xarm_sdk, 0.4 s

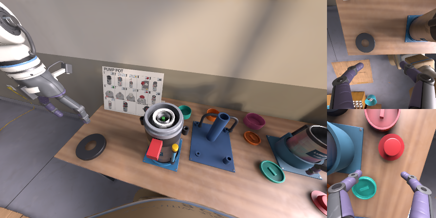R 168 -598 88, -2 -11 -99, -99 15 0, 93, tips 0 -55 146, 0 55 147. L 317 291 330, -1 0 -100, -24 -97 0, 86, tips 0 52 146, 0 -51 147. Base. Camera 100 -1 596, 69 1 -73, 1 -100 0
right.set_servo_cartesian([168.0, -597.9, 87.7, 179.9, -6.4, -98.6])
right.set_gripper_position(626)
right.move_thumb(0.0, -54.8, 145.9)
right.move_index(0.0, 54.6, 146.7)
left.set_servo_cartesian([317.1, 290.8, 329.6, 179.8, 0.3, -13.7])
left.set_gripper_position(583)
left.move_thumb(0.0, 51.9, 146.0)
left.move_index(0.0, -51.2, 146.7)
base.move(0.0, 0.0, 0.0)

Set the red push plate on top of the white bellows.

right.set_servo_cartesian([122.9, -654.5, 78.0, 180.0, -8.0, -104.6])
right.set_gripper_position(629)
right.move_thumb(0.0, -55.0, 145.9)
right.move_index(0.0, 55.0, 146.7)
left.set_servo_cartesian([317.1, 290.5, 329.5, 179.8, 0.2, -13.7])
left.set_gripper_position(581)
left.move_thumb(0.0, 51.8, 146.1)
left.move_index(0.0, -51.4, 146.5)
base.move(0.1, 0.1, 0.0)
